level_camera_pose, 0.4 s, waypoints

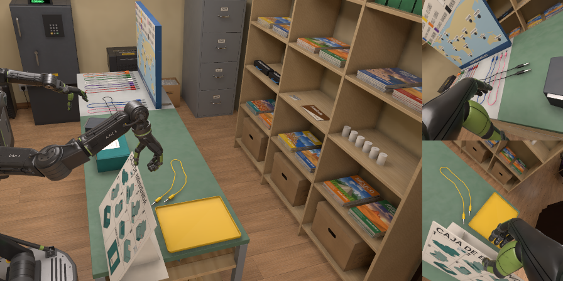R -191 753 1041, -36 92 -14, 86 39 34, 35, tips 15 22 124, 21 72 125, 4 72 125, -12 72 122, -28 75 110. L -702 930 1830, 10 99 14, -59 17 -79, 96, tips 15 13 123, 21 -105 124, 4 -107 126, -13 -107 121, -28 -104 102. Base. Camera 1899, 4 52 85, 100 -7 0
R452688510464592486586539534035t500500500i500500500m500500500r500500500l500500500 L325733708510599514441517421096t500500500i500500500m500500500r500500500l500500500 B500500500

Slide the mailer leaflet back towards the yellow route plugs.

R447699508464592486586539534035r500501500 L325733708510599514441517421095t500501499r500501501
